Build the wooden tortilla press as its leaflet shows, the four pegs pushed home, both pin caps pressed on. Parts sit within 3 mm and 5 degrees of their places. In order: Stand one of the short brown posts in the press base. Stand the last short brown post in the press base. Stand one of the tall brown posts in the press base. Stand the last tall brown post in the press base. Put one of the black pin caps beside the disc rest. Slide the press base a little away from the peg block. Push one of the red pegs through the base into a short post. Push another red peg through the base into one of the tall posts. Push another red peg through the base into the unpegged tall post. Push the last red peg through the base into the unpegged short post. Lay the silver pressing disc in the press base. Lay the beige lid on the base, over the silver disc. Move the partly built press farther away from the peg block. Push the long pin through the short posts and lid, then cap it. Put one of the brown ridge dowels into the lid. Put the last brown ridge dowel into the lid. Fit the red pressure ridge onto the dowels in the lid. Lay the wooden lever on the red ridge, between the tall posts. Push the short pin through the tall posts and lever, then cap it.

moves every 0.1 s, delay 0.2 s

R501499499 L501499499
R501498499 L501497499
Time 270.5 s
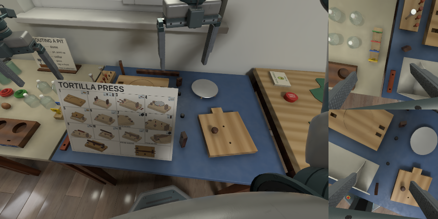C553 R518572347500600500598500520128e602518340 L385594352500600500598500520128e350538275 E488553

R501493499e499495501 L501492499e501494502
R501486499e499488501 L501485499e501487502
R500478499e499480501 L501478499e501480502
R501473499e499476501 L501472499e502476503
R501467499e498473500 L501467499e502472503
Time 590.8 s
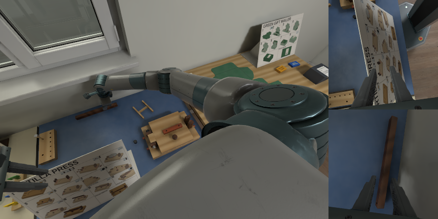C557 R404692379466593514460472587035e509609354 L402626260513599505538499408032e347541185 E461557

L447490461497500507500
L450491464497499506500
L460493471498499505500
L472495479498499505500
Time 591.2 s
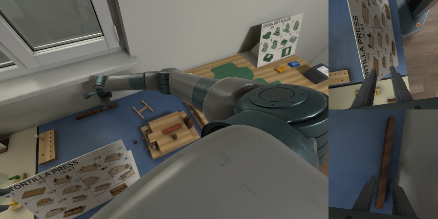C557 R404692379465592515461471587035e509609354 L382623246505600502539500408032e352543163 E461557

L485496489
L494498496499500502500
L499499499
hold
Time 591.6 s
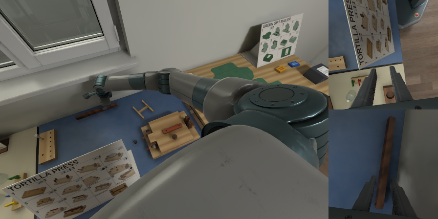C557 R404692379465592515460471587035e509609354 L372621240501600501540500408032e354545157 E461557

L501499499
hold
hold
R502499501 L502498501
L503498501
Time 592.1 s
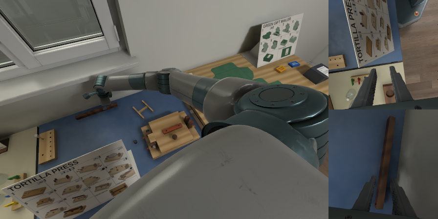C557 R404692379465592515460471587035e509609354 L372621239500600500540500408032e354545156 E461557

hold
hold
L502499500
hold
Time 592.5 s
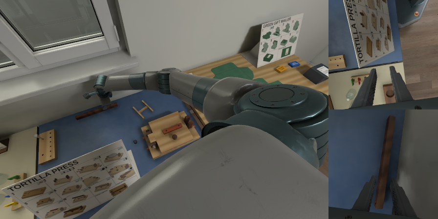C557 R404692379465592515460471587035e509609354 L372621240500600500540500408032e354545157 E461557

hold
R501501500
R500505501
R497510501
R495515502
R495518502
R495519502500500501500
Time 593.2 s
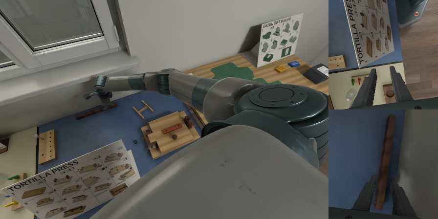C557 R403694380465592515460471587035e507610352 L372621240500600500540500408032e354545157 E461557

R496515502
R497511502
hold
R500502501
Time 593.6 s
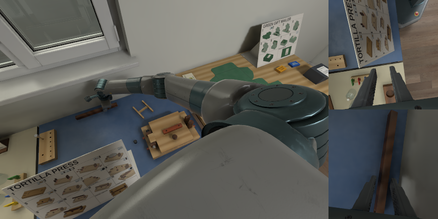C557 R401701381465592515461471587035e503612349 L372621240500600500540500408032e354545157 E461557

hold
hold
hold
R501498499500500500465
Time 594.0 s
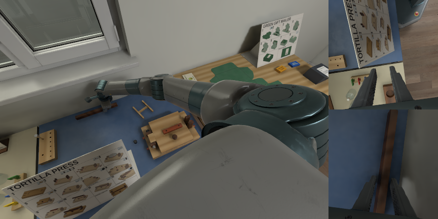C557 R400702381464592515461471587035e502612348 L372621240500600500540500408032e354545157 E461557

hold
R502499499
R502502500
hold
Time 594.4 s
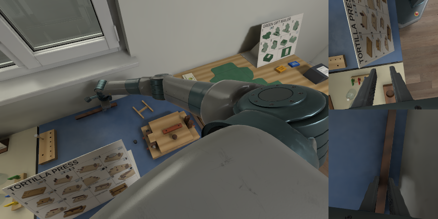C557 R400701381464592515460471587020e502612349 L372621240500600500540500408032e354545157 E461557

hold
R502499500
R503495500
R507488499
R512481498499500500500
R526479496498499499500
R539481493497498499500
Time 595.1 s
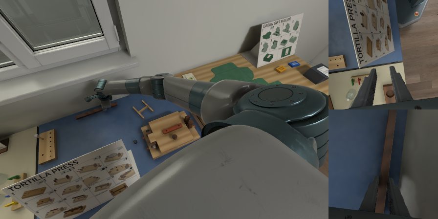C557 R402699381465592515461471587020e506611351 L372621240500600500540500408032e355545157 E461557

R553485490497498498500
R560486488496498498500e558496521
R564486485495498497500
R565485483494498497500
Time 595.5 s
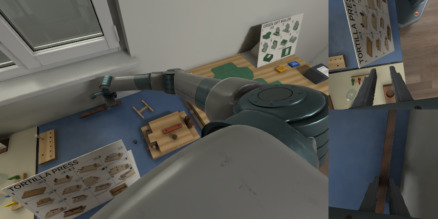C557 R415693378466593512459473587020e523611358 L372621240500600500540500408032e354545157 E461557

R564484480494499497500
R564483480495499498500
R563482479495499498500e557487508
R563481479494499498500e556484507
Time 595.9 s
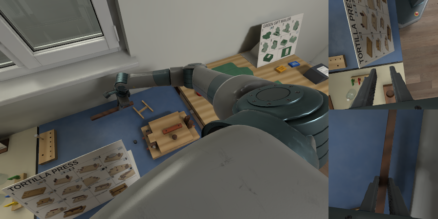C557 R437688372469595507457480588020e545608363 L372621239500600500540500408032e354545156 E461557

R562480478494500497500e554482505
R563480477494500497500e554482502
R562480477495500498500e553480499
R562481476495500498500e553478497
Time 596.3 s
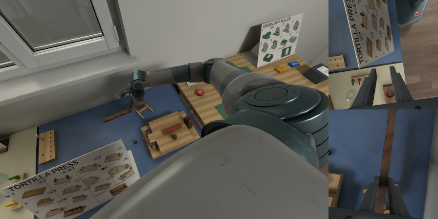C557 R459681365471596501456486589020e565602365 L372621239500600500540500408032e354545156 E461557

R562482476494500498500e553476495
R562483475494500498500e552474493
R562486475495500498500
R562489474495500498500
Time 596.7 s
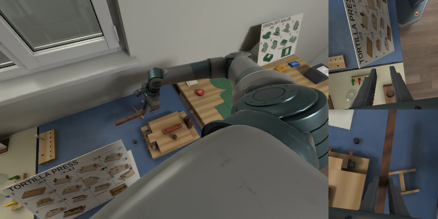C557 R480674357473596496456492589020e585594363 L372621240500600500540500408032e354545157 E461557

R562493474495501498500
R561498474496502498500
R558503475497502499500
R552506477498502499500
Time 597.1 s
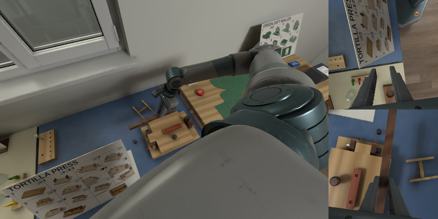C557 R502671348475596491457498590020e603584357 L372621240500600500540500408032e354545157 E461557

R541506483
R528504489
R515502494
hold
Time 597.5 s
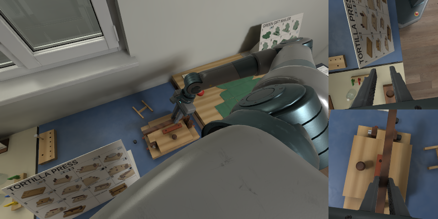C557 R519673341476597489459500591020e614575352 L372621240500600500540500408032e353545157 E461557

R502500499500501500500
hold
hold
hold
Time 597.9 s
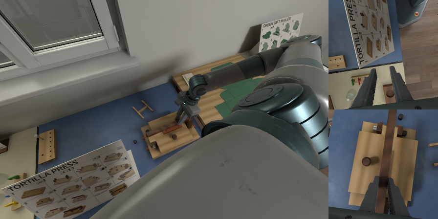C557 R522674340476597489459500591020e615574351 L372621240500600500540500408032e353545157 E461557

R500500499501500501500
R500501499503500502500
R499503498504500502500
R499503498504501502500
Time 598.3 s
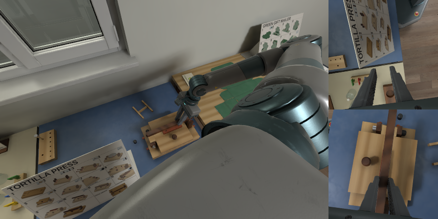C557 R521674340476597491459499591020e616574351 L372621240500600500540500408032e353545157 E461557

R499503498503501502500
R500502499
R501503499
R501504499
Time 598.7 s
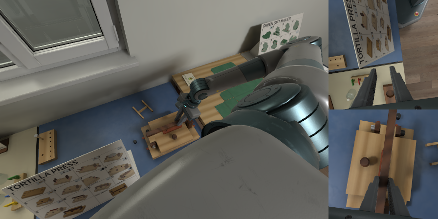C557 R521675340473596495460494592020e616575350 L372621240500600500540500408032e353545157 E461557

R501504499
R501505499
R501506499
hold
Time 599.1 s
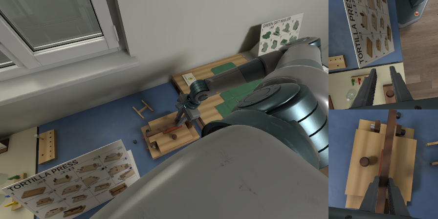C557 R521676340474596495460494592021e616576350 L372621240500600500540500408032e353545157 E461557

R500503500
R500502500
hold
R501501499
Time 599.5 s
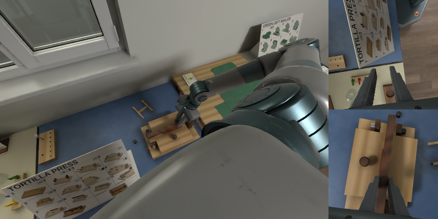C557 R521678340474596495460494592021e615577350 L372621240500600500540500408032e353545157 E461557

hold
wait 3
R501501500
R501503500
R501505500
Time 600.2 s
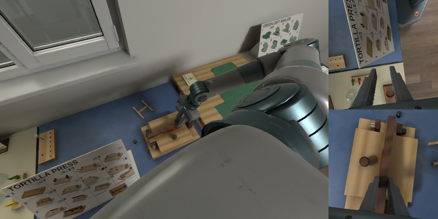C557 R521678340474596495460494592020e615577350 L372621240500600500540500408032e353545157 E461557

R501506500
R501507500500500500500e497502502
R501506500
R500506499
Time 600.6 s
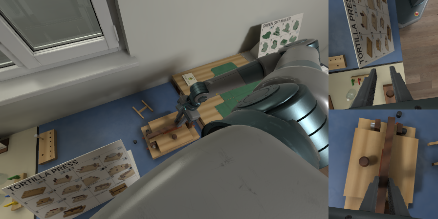C557 R521680340473596494460494592021e615577350 L372621240500600500540500408032e353545157 E461557

R500507499
R501507499
R501506500
R501504500
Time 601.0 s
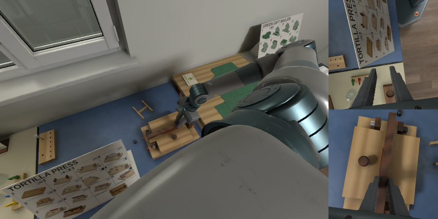C557 R521682340473596495460494592021e615578350 L372621240500600500540500408032e353545157 E461557

R501503499
hold
hold
R500499499
hold
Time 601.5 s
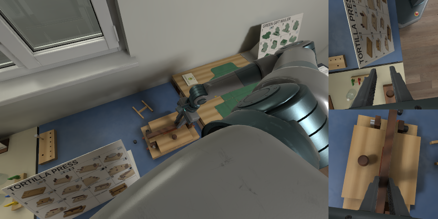C557 R521683340473596495460494592020e614579350 L372621240500600500540500408032e353545157 E461557

R500499500500500500500
hold
hold
hold
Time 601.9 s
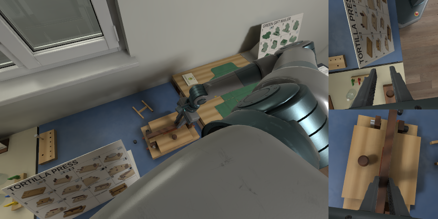C557 R521683340473596494460494592020e614579350 L372621240500600500540500408032e353545157 E461557

hold
R501499499501500499500
R501499499501500499510
hold
hold
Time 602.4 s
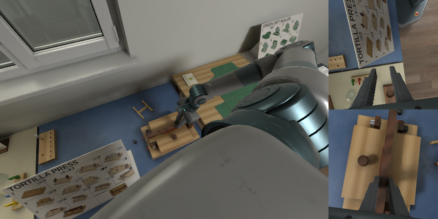C557 R521683340473596495460494592020e614579350 L372621240500600500540500408032e353545157 E461557

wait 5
R500500499
hold
R500500499
hold
hold
R501494499
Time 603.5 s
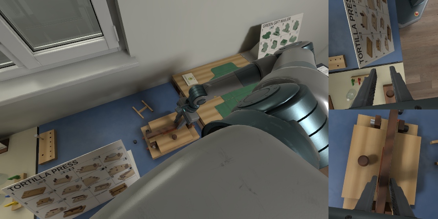C557 R521683340474596495460494592030e614580350 L372621240500600500540500408032e353545157 E461557

R501487500499500501500
R499478500499499502500
R494473500498497502500
R480475497496494504500
R465482495493491506500
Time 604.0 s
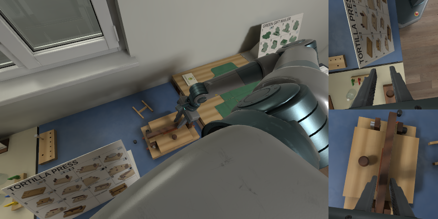C557 R521678340473596494460494591030e615576350 L372621240500600500540500408032e353545157 E461557

R449492494491488509500
R439498493490486510500
R434503492488485511500e455535518
R434505492488485511500e450535518
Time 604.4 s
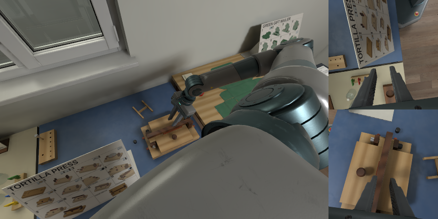C557 R507673339467593483450498586030e608582355 L372621240500600500540500408032e353545157 E461557

R436508491487485511500
R439513488487485512500
R443519485487485512500
R447525481488486512500
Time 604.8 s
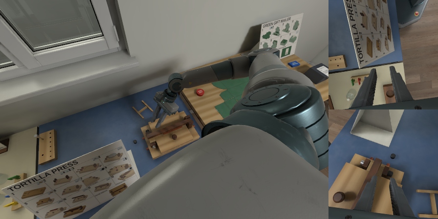C557 R484675336460583462434503575030e590595360 L372621240500600500540500408032e354545157 E461557

R455531478489486512500
R464534477491487511500
R476530480494489509500
R485523485497493506500
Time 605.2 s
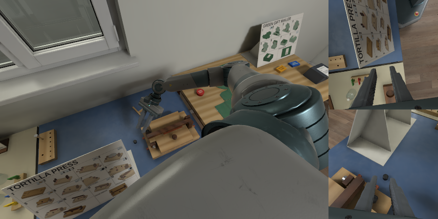C557 R466685329458570442421504561030e572611358 L372621240500600500540500408032e354545157 E461557

R493513491499496503500
hold
hold
R502500500
